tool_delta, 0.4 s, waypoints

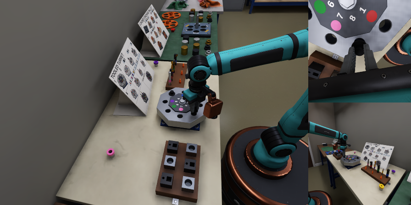R 143 649 622, 1 100 1, 85 -1 53, 18. Camera 1573, -5 69 72, 100 7 0

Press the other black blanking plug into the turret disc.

R501500504500500500491
